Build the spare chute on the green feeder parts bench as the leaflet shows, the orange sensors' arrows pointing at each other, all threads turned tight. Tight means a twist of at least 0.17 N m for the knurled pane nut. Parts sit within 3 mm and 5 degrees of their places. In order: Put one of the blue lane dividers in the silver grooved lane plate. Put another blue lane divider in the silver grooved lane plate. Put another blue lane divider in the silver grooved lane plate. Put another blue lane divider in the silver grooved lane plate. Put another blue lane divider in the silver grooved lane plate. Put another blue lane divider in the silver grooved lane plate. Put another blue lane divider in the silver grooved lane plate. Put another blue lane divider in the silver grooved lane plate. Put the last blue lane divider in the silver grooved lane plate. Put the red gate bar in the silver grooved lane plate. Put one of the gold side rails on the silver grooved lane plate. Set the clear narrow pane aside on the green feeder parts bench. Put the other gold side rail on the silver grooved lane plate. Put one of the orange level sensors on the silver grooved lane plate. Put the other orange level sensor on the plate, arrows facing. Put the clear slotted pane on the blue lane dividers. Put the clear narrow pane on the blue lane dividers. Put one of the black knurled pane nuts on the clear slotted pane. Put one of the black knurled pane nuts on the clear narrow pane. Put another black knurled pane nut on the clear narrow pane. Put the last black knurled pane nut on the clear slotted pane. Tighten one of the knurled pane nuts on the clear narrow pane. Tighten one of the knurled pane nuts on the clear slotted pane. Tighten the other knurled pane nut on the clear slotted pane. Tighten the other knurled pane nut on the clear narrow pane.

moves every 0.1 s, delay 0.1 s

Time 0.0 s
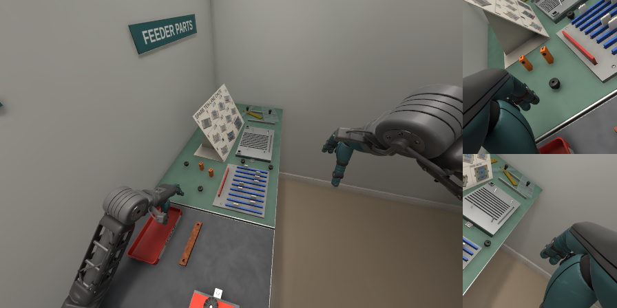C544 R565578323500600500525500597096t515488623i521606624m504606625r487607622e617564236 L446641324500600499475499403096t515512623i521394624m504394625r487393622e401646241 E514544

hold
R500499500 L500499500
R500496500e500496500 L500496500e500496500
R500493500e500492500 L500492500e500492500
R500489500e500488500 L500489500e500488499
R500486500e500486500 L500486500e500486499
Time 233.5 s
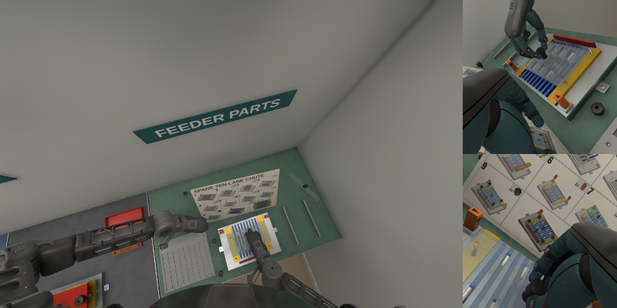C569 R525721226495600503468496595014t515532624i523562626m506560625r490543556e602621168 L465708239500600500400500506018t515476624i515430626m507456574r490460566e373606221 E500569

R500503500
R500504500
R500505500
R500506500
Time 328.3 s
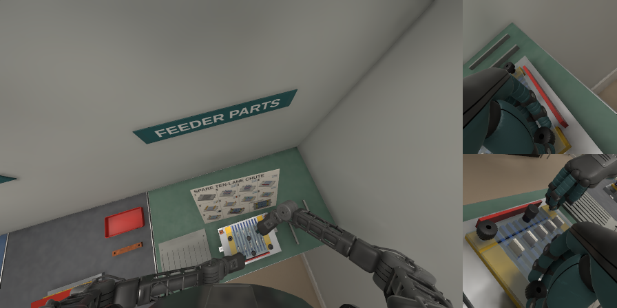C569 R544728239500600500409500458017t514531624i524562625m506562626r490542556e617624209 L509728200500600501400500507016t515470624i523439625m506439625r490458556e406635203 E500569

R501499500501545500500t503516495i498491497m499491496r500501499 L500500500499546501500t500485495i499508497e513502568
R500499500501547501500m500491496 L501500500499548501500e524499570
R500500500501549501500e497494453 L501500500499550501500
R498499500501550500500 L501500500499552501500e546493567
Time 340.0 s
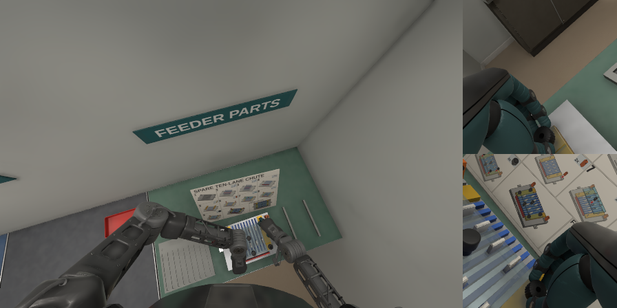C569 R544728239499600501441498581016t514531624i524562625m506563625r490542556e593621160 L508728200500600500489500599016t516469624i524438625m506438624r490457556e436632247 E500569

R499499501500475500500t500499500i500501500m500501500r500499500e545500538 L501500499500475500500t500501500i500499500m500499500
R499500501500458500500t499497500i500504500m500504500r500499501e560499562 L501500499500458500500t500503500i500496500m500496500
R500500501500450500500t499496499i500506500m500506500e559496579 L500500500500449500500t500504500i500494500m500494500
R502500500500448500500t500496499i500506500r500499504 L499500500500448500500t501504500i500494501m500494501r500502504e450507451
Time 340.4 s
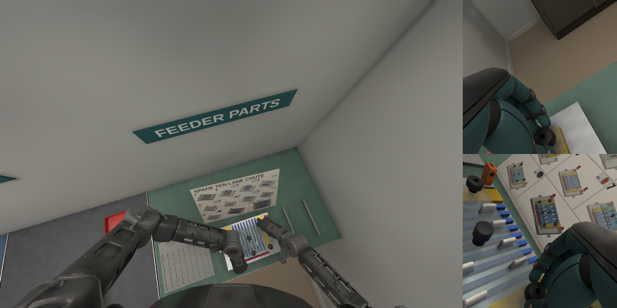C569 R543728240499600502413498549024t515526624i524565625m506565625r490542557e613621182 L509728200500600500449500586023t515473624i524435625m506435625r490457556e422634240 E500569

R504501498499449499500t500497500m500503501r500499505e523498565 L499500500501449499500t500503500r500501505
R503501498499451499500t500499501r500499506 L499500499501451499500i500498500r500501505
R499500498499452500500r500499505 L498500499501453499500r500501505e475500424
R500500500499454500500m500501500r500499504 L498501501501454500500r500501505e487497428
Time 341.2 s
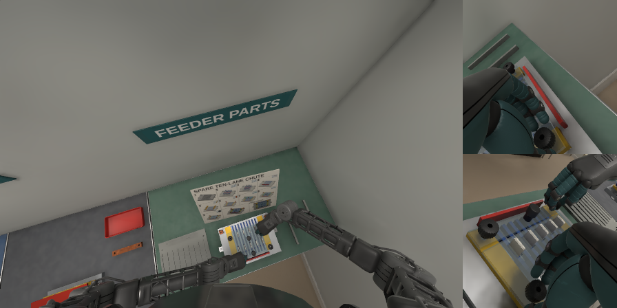C569 R544728239499600501440500420032t514523625i524570625m506570625r490540566e612626217 L509728200500600499408500462031t515476624i524430625m506431625r490460566e408633184 E500569

R500500500499453499500 L500501501501452500500e542479423
R500501500500451499500 L499501498501450500500e550478433
R499500500500448500500 L498500498501447500500
R499500500500455500500 L499499501502453500500
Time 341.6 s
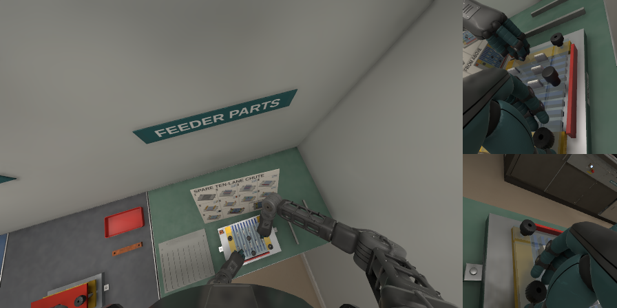C569 R544728239499600500497500400032t514523625i524570625m506570625r490540566e603629229 L508728200500600499446499416031t515476624i524430625m506431625r490460566e427625158 E500569

R500500501500474499500 L501499501502472501500
R500500500
hold
L499500500500500500500
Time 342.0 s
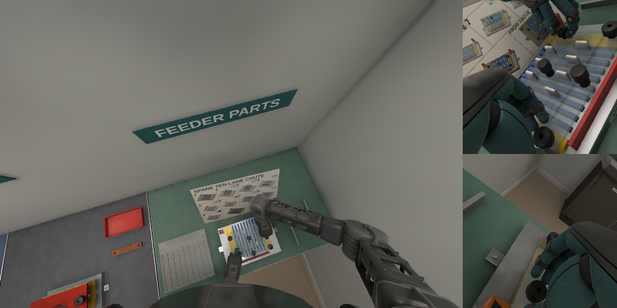C569 R544728239500600500529500404032t514523625i524570625m506570625r490540566e600630232 L508728200500600501478501403031t515476624i524430625m506431625r490460566e434623155 E500569

Rt501507500i500496501m500495500 Lt500495500i500504500m500505500
R499500501500500500500 L499500499
R499499501t500506500i500495500m500495500 L500500498500499500500t500495500i500504500m500505500
R499499501500499500500t500505500i500493500m500495500 Lt500496500i500504500m500505500
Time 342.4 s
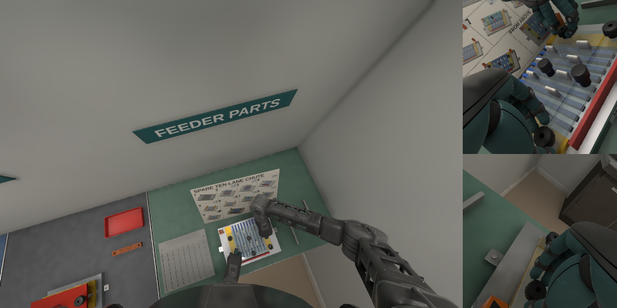C569 R544728240500600500529500404022t515529625i524566626m506566625r490540566e600630232 L508728200500600501478501403023t515472624i524434625m506435625r490460566e434623155 E500569

Rt500506500i500493500m500495500 Lt500496500i500504500m500501500
Rt500505499i499497499m500498499 Lt500496500i500505500
Rt501518493i498491496m500492496r500500498 Lt500496499i499502499m500504498
Rt503530487i497485494m499487493r500500497 Lt501484494i498508497m500511495r500500498
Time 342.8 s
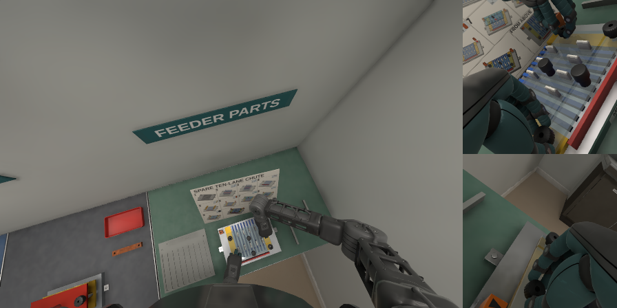C569 R543728240500600500530500405018t515531625i524564626m506564626r490540566e600630233 L508728200500600501478501402019t515469625i524436626m506435626r490460566e434623155 E500569

Rt504534484i497482493m499484492r500500497 Lt502476491i498511496m499515494r500500497
Rr500500497 Li498512496
R501500500500508500500t505528488i497483494m500486494r500500497 L500500500500507500500t503477491i498512496r500500497
R501500500500526500500t504523491i498486495m500488495r500500497 L499500500500525501500r500500497e476503509
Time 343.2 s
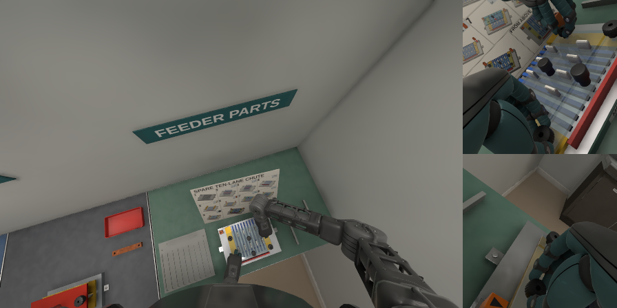C569 R543728240500600500529500404015t514533624i524564626m506563625r490540562e600630232 L508728200500600501478501403015t515468624i524437625m505437625r490460563e433623155 E500569

R502500500500541500500r500500497 L499500500500541501500
R502500500500546500500t505526490i498485495r500501497 L499500500499547500500t501475490i498513496m500514494r500499497e456511530
R502499500501546500500t506530487i497483494m499486494 L500499500499547500500t500471487i498516494m500515493
R502499500501544500500t506533485i496482493m499484493r500501498 L500499500500544500500t500469486i498517494m500516493r500499497e455521567
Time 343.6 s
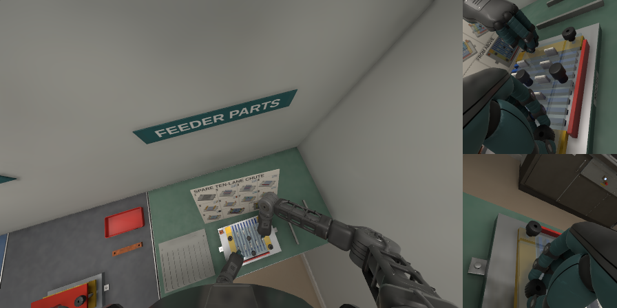C569 R544728240500600500474500404015t514533624i525563625m506563625r490541558e608628223 L508728200499600500429500429014t518467624i523437625m505439625r490459559e416628167 E500569

R502500499500542500500r500501499 L501499500500542500500
R502499499500540500500t507533484i496482493r500501499 L501499500499540500500r500499498
R502499499501538500500r500502499 L501499500499538500500t499469486
R502500499501537500500 L501499500499537500500
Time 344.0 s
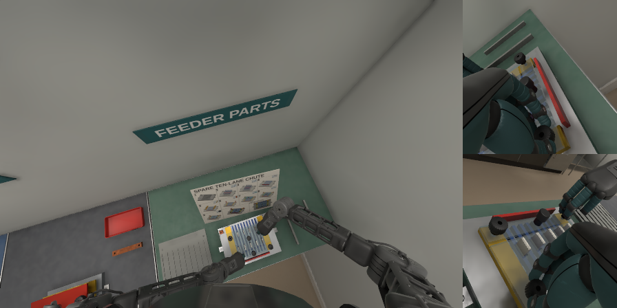C569 R544728240500600500424500435015t513533624i524563625m506563625r490542556e615624212 L508728200500600501402500481014t518467624i524438625m505439625r490458556e405634200 E500569

R501500499500536500500 L501499500499535500500
R501499499500525500500 L500499500499525500500
R501499500
R500499500501502500500t507532485i497481493m499482492 Lt497470486r500499500
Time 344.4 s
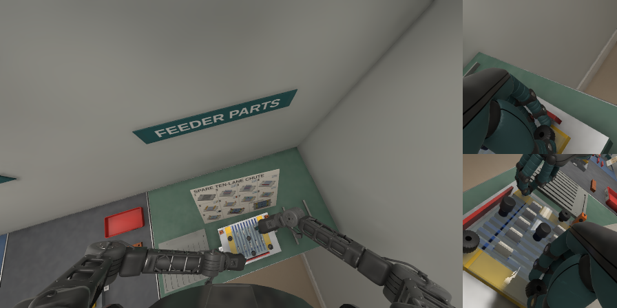C569 R544728239500600500404500471015t514534624i524563625m506564625r490543556e618622204 L508728201500600501403500523013t519467624i524437625m505439625r490457556e408634223 E500569

L500499499499500501500
hold
hold
R500500500500514500500 L501499499500514500500
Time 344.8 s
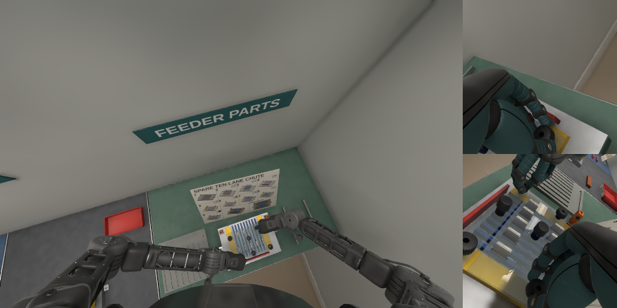C569 R545728239500600501404500472014t514534624i525562625m505563625r490543556e619622204 L508728200500600501403500523013t518466624i524437625m504439625r490457556e408634223 E500569

R500500499500528500500 L502499499500528500500t496470486
R501499499500534500500t509533485 L502499500499534500500e545483578
R501499499500532501500 L502499500499532501500e550480568
R501499500501521501500 L501499501500521501500t495470486m501516492
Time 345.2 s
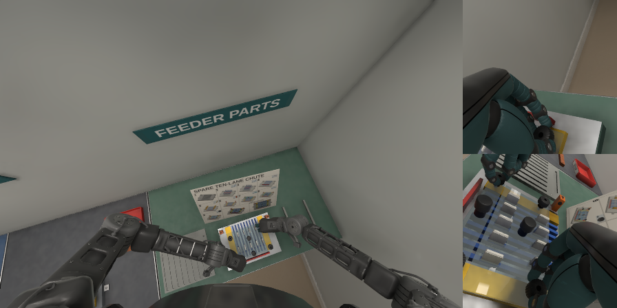C569 R545728239499600500400499508014t513534624i526562625m505563626r490543556e620620195 L508728200501600501417500556013t518466624i525438625m504439625r490457556e423629249 E500569

R500499500501508500500 L501499500
R500500500
Rt511532485i495481493m500482491 Lt493471486
hold
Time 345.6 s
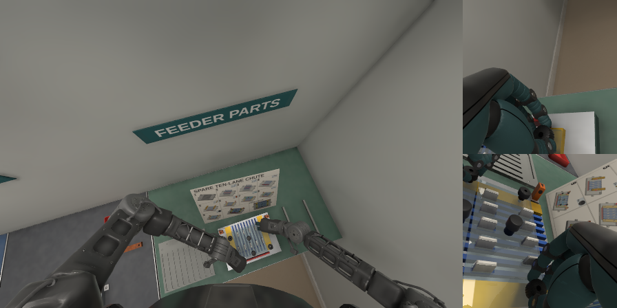C569 R544728239499600501402499520014t513534624i525562625m506563626r490543556e619619192 L508728201500600501425499566012t519466624i525438625m504439625r490457556e426627253 E500569

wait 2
Lt492471486
R501499501t512533485i495481492 L501498500
hold
Lt491471486
hold
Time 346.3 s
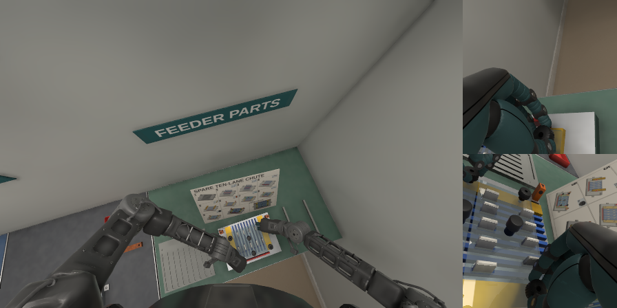C569 R541732239499600501402499519015t514533624i523562626m506563625r490543556e616623193 L504732200500600501424499565013t518466624i525438625m504439625r490457556e422631252 E500569

hold
R501500501500512500500 L502498500500511500500e517494513
R501500500500523500500 L502499500500520500500e528490519
R500499500500527500500 L503499500500517500500
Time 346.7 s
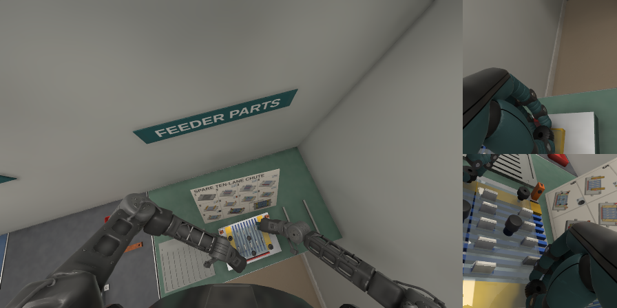C569 R541732239499600501404499529015t515533624i523563626m506562625r490543556e614623187 L504732200500600501431499572013t517466624i525438625m504439625r490457556e428630256 E500569

R501500500500525500500 L502498500t491471486
R501500500500517500500
hold
hold
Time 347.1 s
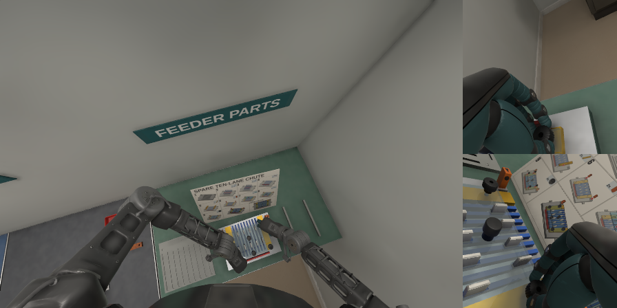C569 R541732239498600500417498555015t514533624i523562626m506563625r490543556e607624176 L504732200500600501438499579013t516467624i525438625m504439626r490457556e430629257 E500569

hold
L501500500500500500500
hold
hold
hold
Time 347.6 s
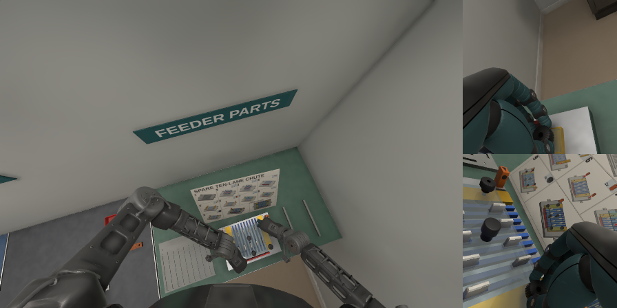C569 R541732239499600501417499555015t514533624i523562626m506563625r490543556e607624176 L504732200500600501438499578013t516467624i525438625m504439625r490457556e430629257 E500569

L501500500500500500500
hold
hold
hold
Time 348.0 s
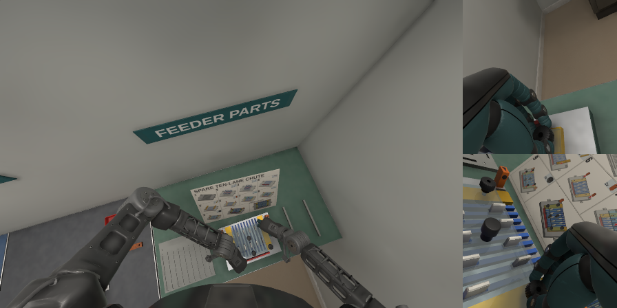C569 R541732239499600501417499555015t514533624i523563626m506563625r490543556e606624176 L504732200500600501437499578014t516467624i524438625m505439625r490457556e429629257 E500569

Rt508525490i498487495m500488494 Lt493479491i497512496m502512494
Rt503507498i500496499m500496499 Lt497494498i499503499m501504499
Rt500499500i500501500m500501500 Lt500501500i500499500m500499500
Rt500496500i499503500m499503500 Lt499502500i500497500m499497500
Rt500494500i499505500m500505500 Lt499505500i500495500m499494500
Rt501490499i500508499m500508499r500498504 Lt498508500i500491500m501491500r500502504
Rt501494500i500507499m500504500r500499505 Li499494500m502493500r500501505
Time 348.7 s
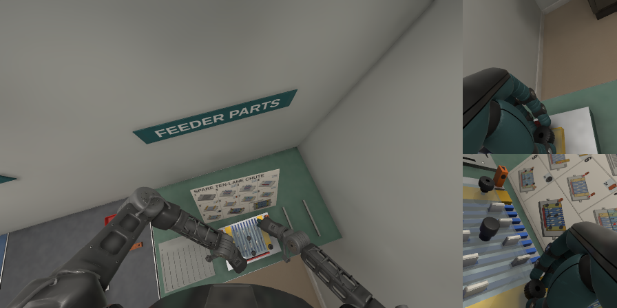C569 R545728239499600501417498556026t514527624i523568626m506568626r490543556e610621175 L508728200500600501438499578023t516472624i525433625m504434626r490457556e434625258 E500569

R500500499i501502500r500499505 Li499498500m502497499r500501505
Rm500499500r500499505 Lt500501500r500501505
Rr500499505 Lr500501504
Ri500499500r500499504 Lm501500500r500501503
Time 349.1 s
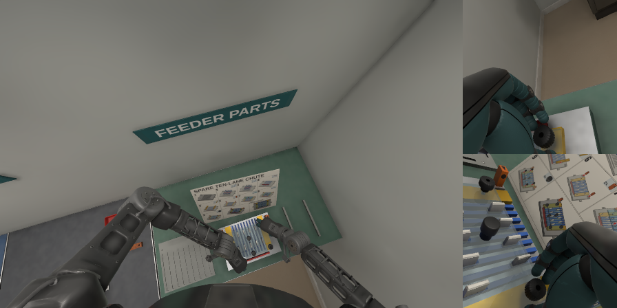C569 R545728239499600501417499556034t514523624i524571625m506571625r490541563e610620175 L508728200500600501438499579033t515477624i524429625m506429625r490459563e434625258 E500569

Lr500501502
hold
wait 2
L499500500500501500500
L499501501
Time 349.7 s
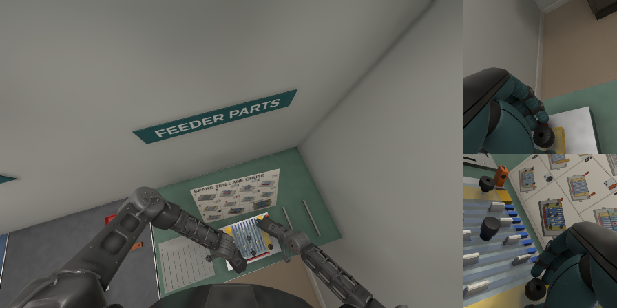C569 R545728239499600501417499556033t514523624i524571625m506570625r490541566e610620175 L508728200500600501439499579033t515477624i524430625m507429625r490460566e434625258 E500569

hold
hold
R500498500t501499500i500501500m500501500 L500497499t500501500i500499500m500499500
R500487500 L501486499e488500498
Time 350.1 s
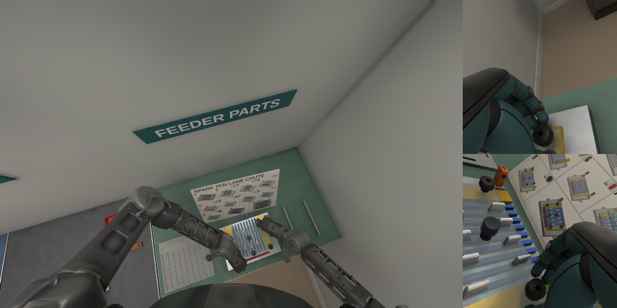C569 R545728239499600501417499556034t515523624i524571625m506571625r490541566e610620175 L508728201500600501439499579033t515477624i524429625m507429625r490460566e434625258 E500569

R500477500500498500500m500501500 L501475500499498500500i500499500e473503491
R500477497501489500500 L499476503499488500500e459507479
R501484493500478500500 L497484507500478500500e453510468
R503492490500471500500 L497493510501471500500e454511459
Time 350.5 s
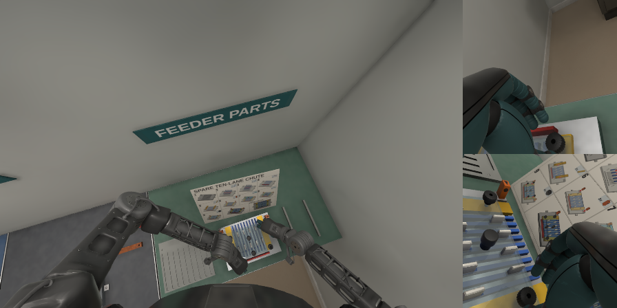C569 R545719238499600501409498542035t515522624i524572626m506571625r490541566e618616178 L508719202500600500427500568035t515478624i524429625m507428625r490460566e419627250 E500569

R505497489499469500500 L497498511501468500500
R505500488499469500500 L496500510500467499500
R504500488499468500500e509498529 L496500510500467499500
R503500488499468500500 L497501510500467499500
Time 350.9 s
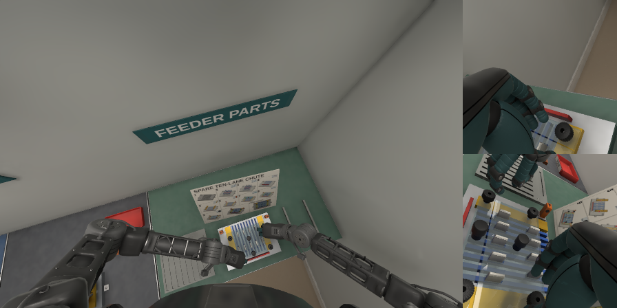C569 R547719233499600501400499499035t515522624i524572626m506571625r490541566e626612195 L506719207500600500404500528035t515478624i524429625m507428625r490460566e404631229 E500569

R503500488499468500500 L497500510501467499500
R503500489500468500500 L497500510501467500500
R503500489500468501500 L497500510501467500500
R503500489499469500500 L498500509501467499500
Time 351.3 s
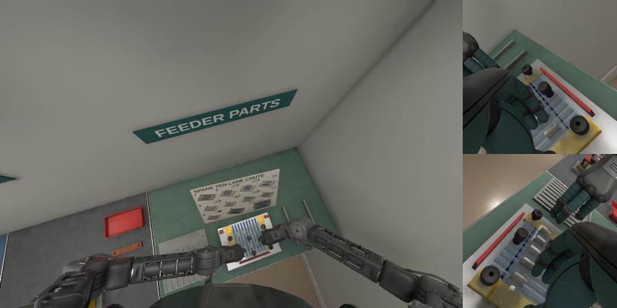C569 R548718228499600500411499454035t515522624i524572626m506571625r490541566e626614202 L505719211500600500402499481035t515478624i524429625m507428625r490460566e399631204 E500569

R503500489499469500500 L498500510501467499500
R503500488500468500500 L498500509500467499500
R503500488500468500500 L499500510500467500500e524494446
R503500489500469499500 L499500510501467500500e529493450
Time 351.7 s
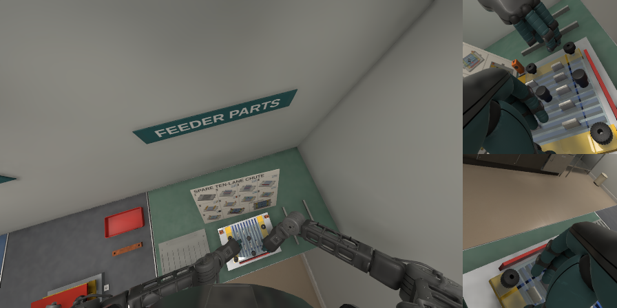C569 R549719223499600500441499419035t515522624i524572626m506571625r490541566e623618208 L503719216500600499421500438035t515478624i524428625m507428625r490460566e405629180 E500569

R503500489500469499500 L499500510501467500500
R503500488500468500500 L499500509500467499500
R503501488499469500500 L499499510500467499500
R503507491499473500500 L499499510500467500500e539494475
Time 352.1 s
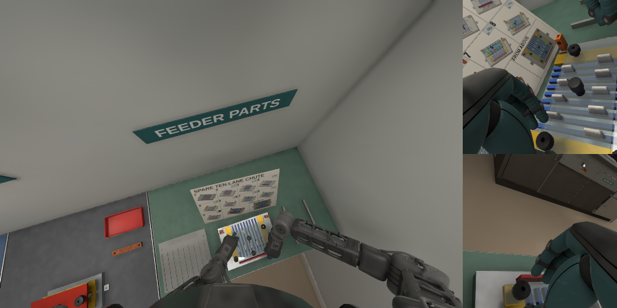C569 R550719218500600500483500401035t515522624i524572626m506571625r490541566e619621213 L502719220501600500458500409035t515478624i524428625m507428625r490460566e419626163 E500569

R502515493500479500500 L499501510500468500500e533499488
R501519495500488500500 L499507509501471500500e524507502
R500519498500495500500 L499514508501476500500e520510509
R501512500 L500519505500486500500e516509510
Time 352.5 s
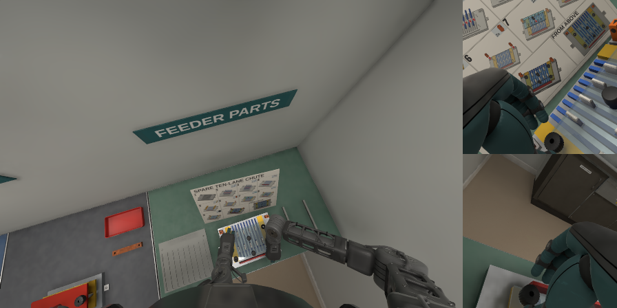C569 R551726216500600499503499400035t515522624i524572626m506571625r490541566e613626215 L501722224500600500499500400035t515478624i524428625m507428625r490460566e430628161 E500569

R500505500 L500519503500494500500e511507509
L500513501
hold
hold
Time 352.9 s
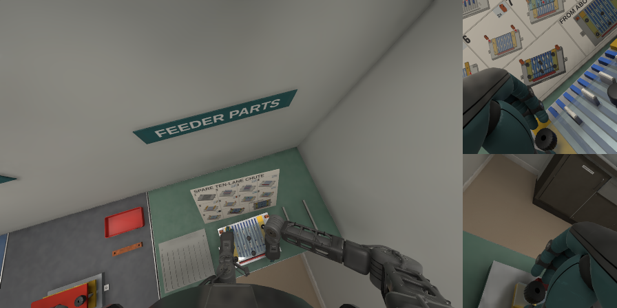C569 R551727216500600500504500400035t515522624i524572626m506571625r490541566e613626215 L501727224500600500504500400035t515478624i524428625m507428625r490460566e433630164 E500569

hold
Rt500506500i500494500m500494500 L500500498t500495500i500505500m500505500
Rt500512500i500488500m500488500 L500500497500501501500t500489500i500511500m500511500
R501501500t500512500i500488500m500488500 Lt500489500i500511500m500511500
Rt500503499i500498499m500498499 Lt499500500i500501500m499500500
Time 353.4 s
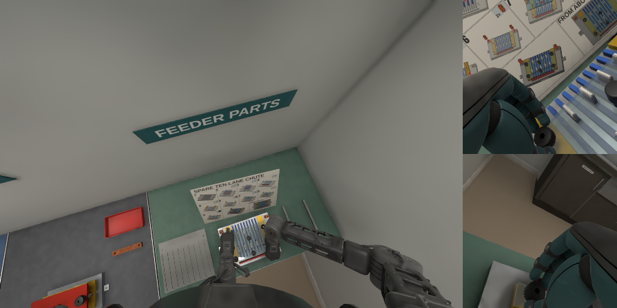C569 R551727216500600500504500400019t515529625i524562626m506562626r490541566e613626215 L501727224499600501503501400018t515470624i524437626m507437625r490460566e433629164 E500569

Rt501507497i499498498m500499498r500500498 Lt500496499i499502499m499501499r500500499
R500500500t501514495i498496498m500496497r500500497 Lt501488496i499505498m500504498r500500497
Rt502516495i499494498m500494497r500500497 Lt501487496i499506498m500506498
R500500500500504500500i499493498m500493497r500500497 L500500500500503500500t501492498i499504499m500503499r500500497
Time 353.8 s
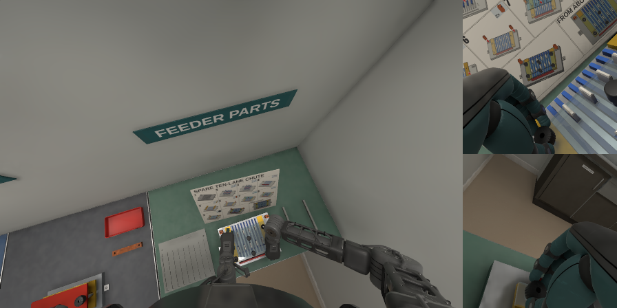C569 R551727216500600500504500400018t515531624i523563625m506563625r490541563e613626215 L501727224499600500503500400017t515469624i524437625m506437625r490460563e433629164 E500569

R500500499500521500500r500500497 L500500501500521500500t501491498i499506499m500505499r500500497
R500499499500540500500i499493498r500500497 L500500501500540500500t501490497
R500499499500551500500t502515496r500500497 L500500501500550500500t501488497i500507498m500505498r500499497e446507536
R500500499501553500500 L500500500500552500500t500486496i499507498m500505498
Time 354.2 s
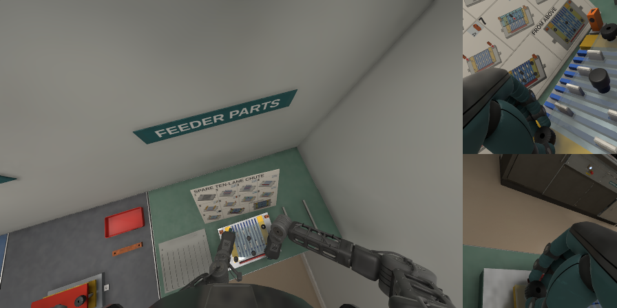C569 R551727216500600500457500409017t515530624i524562625m506562624r490541559e619622208 L501727224499600501458500409016t516469624i524438625m506438625r490460560e419631171 E500569

R500500500501550500500r500501498 L500500501499550500500t500484495i499507497m500506497r500499497
R500499500500547500500 L500500500499548500500i499507498
R500499500500546500500 L499500500499546500500t501484495r500499498e470500577
R500500500500545500500r500501499 L499500501499545500500e482497572
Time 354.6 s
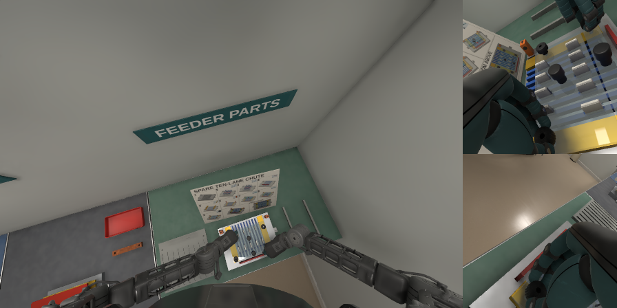C569 R551727216500600499410500457017t514531624i524562625m506563624r490542557e625615197 L501727224499600501410500457016t515469624i524438625m506438624r490458557e402633199 E500569

R500500499501544500500 L500500501499544500500e492495571
R500500500501543500500 L500500501499543500500e501493570
R500500500501542500500 L500500501499542501500e510491570
R499500500501543500500 L501500500499543501500
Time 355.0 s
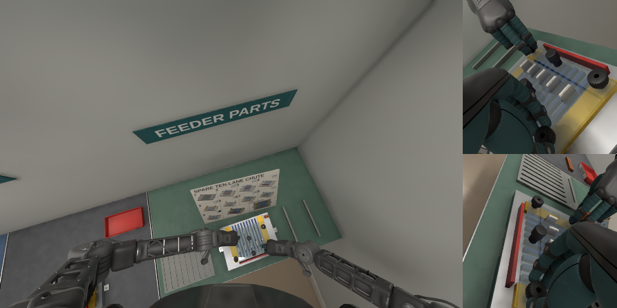C569 R551727216500600500402500518017t514531624i524562625m506563624r490542557e625610184 L501727224500600501402499517016t516469624i524438625m506438624r490458556e402630227 E500569

R498499500501545500500t503513496i499494498r499501499e463498430 L500500501499545501500e532483577
R499499499500536500500t504515495 L499499502499536500500
R500500499500519500500t504516495 L499500502499519500500
R500500500i498494498 L499500501
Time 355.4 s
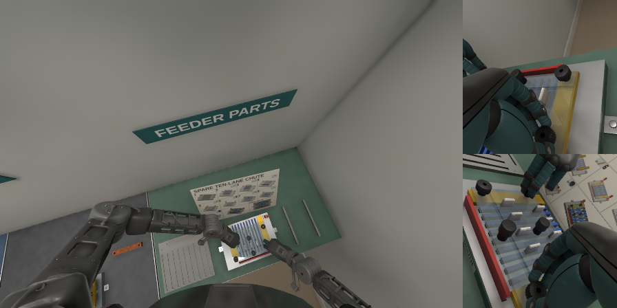C569 R551727216499600499421500562016t515531624i524562625m506563624r489543556e613609163 L501727224500600501420500561016t516468624i524437626m507438625r490458556e412625249 E500569

Rm499492497 Lt500486496i498509497r500499499
hold
hold
Rt502509498i499495499m500495499
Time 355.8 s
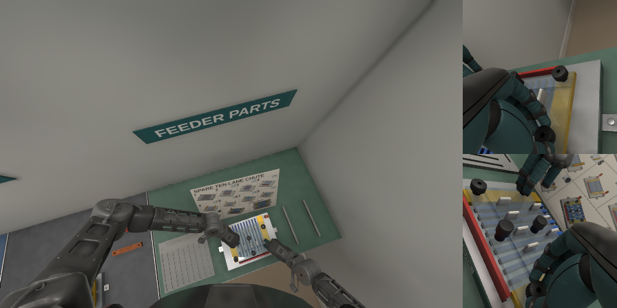C569 R551727216499600500421500562016t515531624i524562625m505563624r489543556e612609162 L501727224500600500421500561016t516468624i524437625m506438625r490457555e412625249 E500569

R499500500
hold
R499500500
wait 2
R499500501500497500500t501505499i500498499m500498499 L500500499500498500500t500493498i499505499m500504499
R500499502501492500500t500501500i500501500m500500501 L501500498500493500500t500499500i500501500m500501500
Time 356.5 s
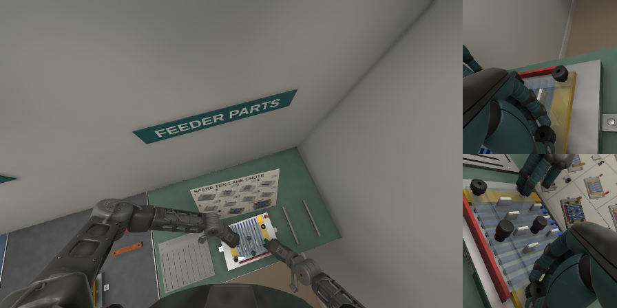C569 R551727216500600500420500561018t515530624i524562625m505563625r489543556e612609163 L501727224500600500420500560016t516468624i524437625m507438625r490457555e412625249 E500569

R499499502501480501500t500498500i500503500m500502500e530501540 L501500498500480500500t500502500i500498500m500498500
R499500502500468500500t500496500i500504500m500505500e536502559 L501500498500467500500t500503500i500495500m500496500
R502500502500461500500t500496499i500506500m500506499r500499502e530502561 L500500499500460500500t500505500i500493500m500493500r500501502
R502500499499458500500t500496499m500505500r500499505e518503550 L499500499501458500500t500505500i500495500r500501505e480513426
